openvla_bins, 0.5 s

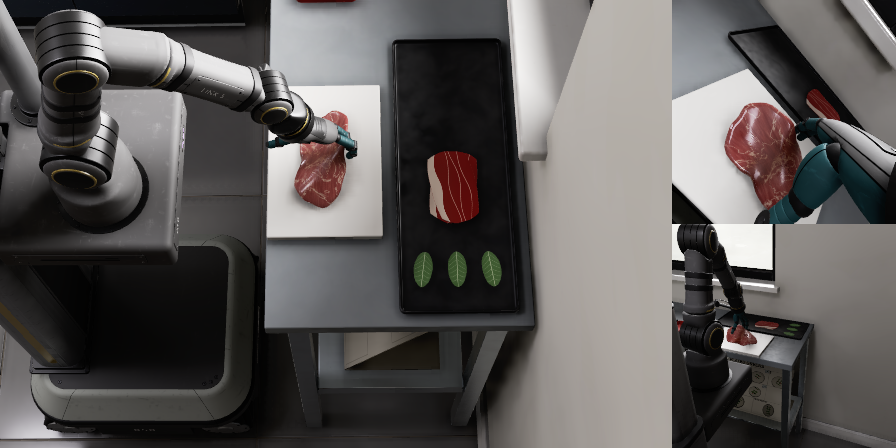R -43 -122 1813, -25 36 90, 97 5 25, 81, tips 13 -26 94, 17 104 94, 3 105 96. Base. Camera 1707, -2 -38 -93

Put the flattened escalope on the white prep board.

195 174 111 188 152 133 255 128 128 128 128 128 128 128 128 128 128 128 128
